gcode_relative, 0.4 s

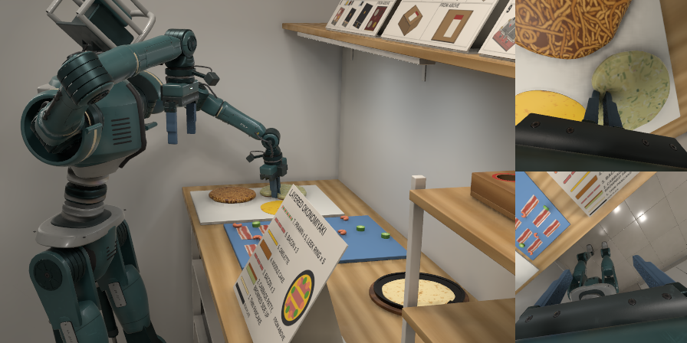R 323 -141 398, 0 0 -100, 0 -100 0, 110. L 366 647 29, 6 16 -99, 32 93 17, 9. Base. Camera 881 -1582 711, -24 94 -25, 97 25 0

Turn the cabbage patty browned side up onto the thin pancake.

T2 G91 G1 X0.1 Y0.0 Z0.7 A0.1 B-0.1 C-0.3 S1.6
